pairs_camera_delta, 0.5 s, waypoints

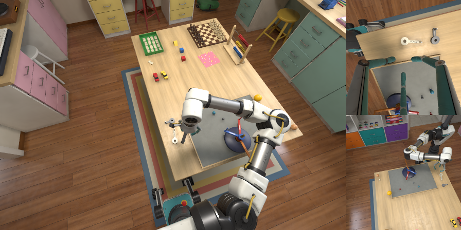R 78 114 811, 1 43 90, 41 -83 39, 54, tips 0 -33 199, 29 17 199, -29 17 200. Base. Camera 927, -1 -42 -91

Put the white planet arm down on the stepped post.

position x=-62 y=+40 z=+84 rotation rx=+0.2 ry=-11.8 rz=-24.5 grip=+1 thumb thumb_x=+0 thumb_y=+0 thumb_z=+0 index index_x=+1 index_y=+0 index_z=+0 middle middle_x=+0 middle_y=+0 middle_z=+0 | base forward=+0 left=+0 turn_left=+0.0
